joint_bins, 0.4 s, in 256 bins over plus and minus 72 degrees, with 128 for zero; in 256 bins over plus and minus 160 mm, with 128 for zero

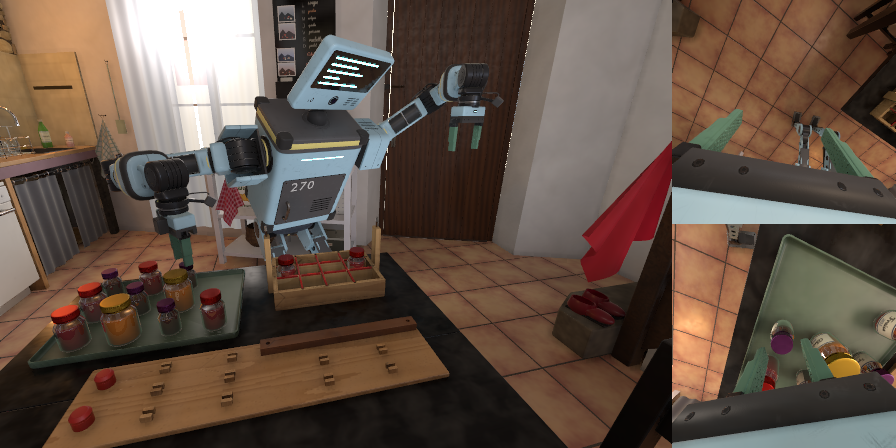R joints 143 108 -106 129 -93 96 -83, 305 -490 842, -1 0 -100, 97 26 -1, 47. L joints 6 127 45 98 124 -96 32, 465 367 1079, 0 0 -100, 0 -100 0, 110. Torso joints 320. Base. Camera 1091 -543 1172, -79 51 -33, 55 84 -1

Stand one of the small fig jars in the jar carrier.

124 128 125 129 124 123 129 109 128 128 128 128 128 128 128 255 128 128 128 128
